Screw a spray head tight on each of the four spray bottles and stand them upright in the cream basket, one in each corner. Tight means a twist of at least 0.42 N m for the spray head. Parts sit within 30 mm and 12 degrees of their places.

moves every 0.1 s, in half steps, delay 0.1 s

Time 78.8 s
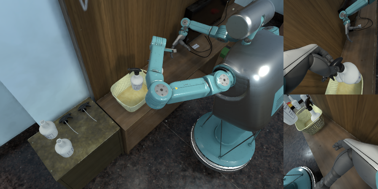C556 R574772528530553421417555505096t515477617i521617618m504617619e639726527 L520717463501600500508500400013t523468625i521437626m505444626e515675367

hold
hold
hold
L500500500t498472489m500513493
hold
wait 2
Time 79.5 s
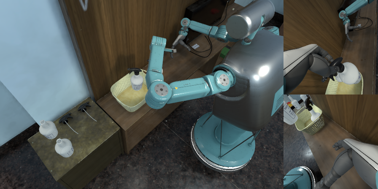C556 R574772528530553421417555505096t515477617i521617618m504617619e639726527 L520717463500600500508500400012t523468625i521437626m503445625e514675368

L479514496
L457530491503500500500e503514485
L443546487504500499500e504522479
L442554486506500498500e505524481
L460568492e501522489
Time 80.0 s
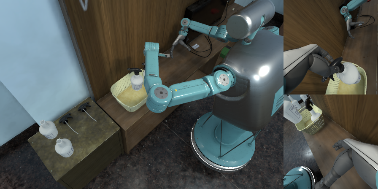C556 R574772528530553421417555505096t515477617i521617618m504617619e639726527 L511725461501600502508502400012t523468625i521437626m503445625e515677365

L485578497e499518498
L499580498e497516503
L502576499
L500570500
L500566500
